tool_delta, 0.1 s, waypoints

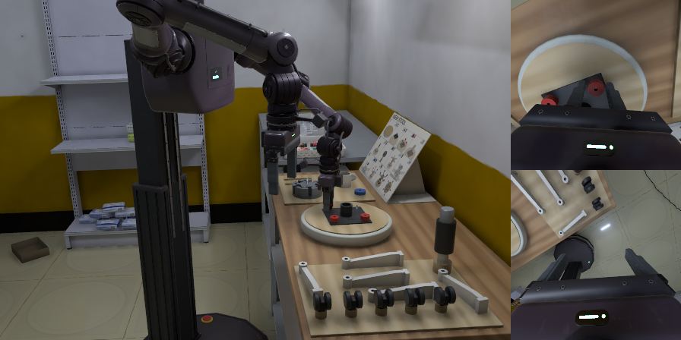R 52 356 1042, 0 100 0, -39 0 -92, 110. L 231 627 1557, 0 100 0, 38 0 93, 40. Base. Camera 693, -1 30 95, 100 3 0

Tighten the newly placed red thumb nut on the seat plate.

R500500500500500500500 L500500500500500468460 B500500500
